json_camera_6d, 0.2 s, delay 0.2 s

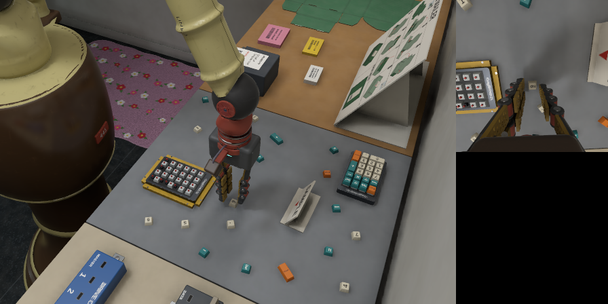R 13 90 913, 0 67 74, 89 34 -31, 27. Base. Camera 779, 0 -67 -74
{"arm": {"position": [0.013, 0.090, 0.913], "rotation": [0.462, -0.654, 0.599, 0.887, 0.343, -0.311], "gripper": 0.027}, "base": [0.000, 0.000, 0.000]}

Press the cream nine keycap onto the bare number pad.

{"arm": {"position": [0.014, 0.102, 0.923], "rotation": [0.463, -0.654, 0.598, 0.887, 0.343, -0.311], "gripper": 0.027}, "base": [0.000, 0.000, 0.000]}
